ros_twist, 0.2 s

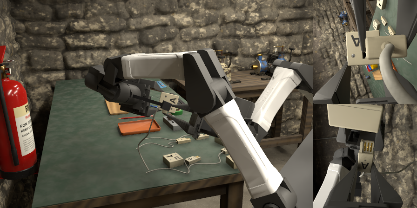R 422 206 1071, 78 53 34, 12 40 -91, 25. L 490 155 1072, 15 -92 -36, 1 37 -93, 54. Camera -67 871 1357, 59 -74 -31, -79 -62 -3

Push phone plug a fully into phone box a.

right_twist: {linear: {x: 0.056, y: -0.036, z: 0.010}, angular: {x: 0.06, y: 0.09, z: -0.05}}
right_gripper: {position: 0.015}
left_twist: {linear: {x: 0.000, y: 0.000, z: 0.000}, angular: {x: 0.00, y: 0.00, z: 0.00}}
left_gripper: {position: 0.049}
